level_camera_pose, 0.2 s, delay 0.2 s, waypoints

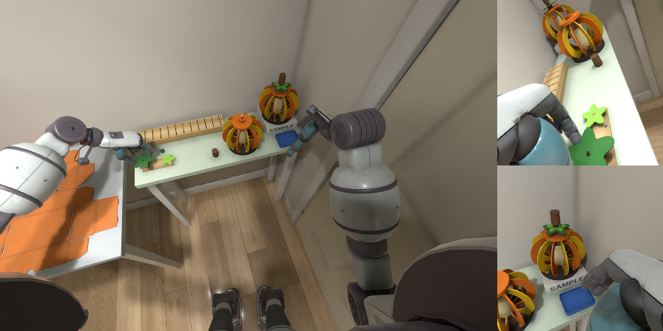R 164 547 434, -47 88 9, 41 12 91, 119, tips 21 -14 152, 30 130 154, 6 130 155. L -436 702 455, 3 100 2, -83 3 -55, 27, tips 22 -25 153, 22 -90 155, 8 -54 86. Base. Camera 758, 0 86 51, 100 0 0
R541637358453588509541512591119t500500500i500500500m500500500 L391675364503600502417503445027t500500500i500500500m500500500 B500500500

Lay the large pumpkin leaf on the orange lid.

R541637359 L410665370503600503417504444012t500496499i500503500 B501500500
